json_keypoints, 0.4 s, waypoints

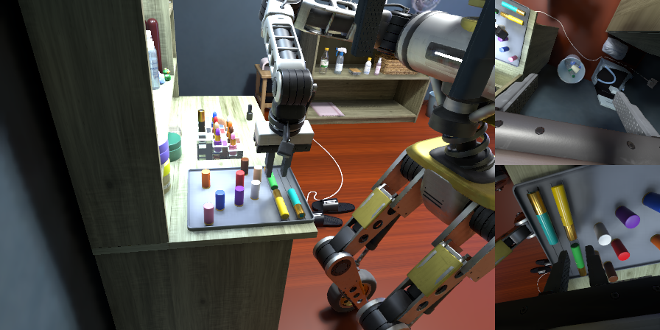R 405 -85 79, -3 -19 -98, 98 -18 0, 24. L 460 241 407, 0 0 -100, 0 100 0, 110. Base. Camera 680 458 469, -30 -79 -53, -94 33 5
{"right": {"points": [408.9, -62.2, 196.3, 383.3, -81.1, 78.6, 426.5, -88.9, 78.6]}, "left": {"points": [459.5, 240.7, 526.7, 459.7, 305.7, 406.8, 459.7, 175.7, 406.6]}, "base": [0.0, 0.0, 0.000]}

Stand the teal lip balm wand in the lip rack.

{"right": {"points": [384.8, 47.0, 160.4, 352.8, -3.9, 54.3, 396.0, -11.9, 54.2]}, "left": {"points": [459.6, 240.8, 526.6, 459.7, 305.8, 406.6, 459.7, 175.8, 406.6]}, "base": [-0.1, 0.0, 0.000]}
